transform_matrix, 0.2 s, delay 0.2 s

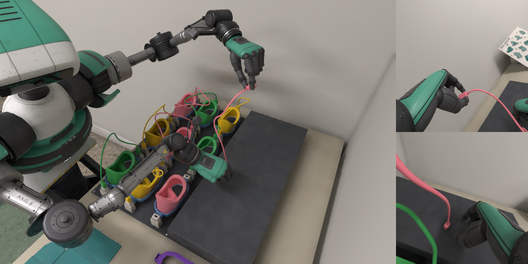R 584 186 34, 18 40 -90, 98 -12 14, 17, tips 15 25 125, 15 69 125, 6 43 74, -10 40 66, -21 39 60. L 601 275 332, 41 -28 -87, -72 49 -49, 3, tips 17 -34 124, 16 -60 126, 6 -45 63, -10 -43 56, -22 -42 51. Base. Camera 756 -361 740, -32 66 -67, 90 44 0
right matrix: 0.054 0.982 0.180 0.584 0.909 -0.123 0.398 0.186 0.413 0.143 -0.900 0.034; gripper: 0.017; thumb: 0.015 0.025 0.125; index: 0.015 0.069 0.125; middle: 0.006 0.043 0.074; ring: -0.010 0.040 0.066; little: -0.021 0.039 0.060
left matrix: -0.562 -0.719 0.409 0.601 -0.827 0.489 -0.278 0.275 0.000 -0.494 -0.869 0.332; gripper: 0.003; thumb: 0.017 -0.034 0.124; index: 0.016 -0.060 0.126; middle: 0.006 -0.045 0.063; ring: -0.010 -0.043 0.056; little: -0.022 -0.042 0.051
base: 0.000 0.000 0.000

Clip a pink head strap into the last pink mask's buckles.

right matrix: 0.067 0.968 0.243 0.584 0.890 -0.168 0.425 0.220 0.452 0.187 -0.872 0.028
left matrix: -0.562 -0.719 0.409 0.601 -0.827 0.488 -0.279 0.275 0.001 -0.495 -0.869 0.333; gripper: 0.000; thumb: 0.018 -0.046 0.120; index: 0.018 -0.048 0.122; middle: 0.006 -0.044 0.063
